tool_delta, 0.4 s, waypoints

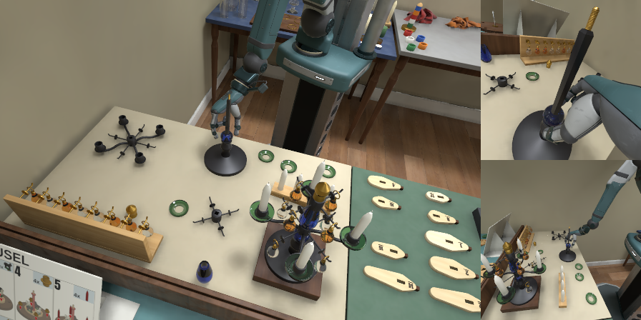R 4 662 726, 12 91 -40, -95 0 -31, 33, tips 16 13 125, 15 80 125, 6 42 71. Base. Camera 785, 6 73 68, 100 -8 0

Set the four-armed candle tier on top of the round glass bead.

R500500492500500501499t500502500i500498500m500501503
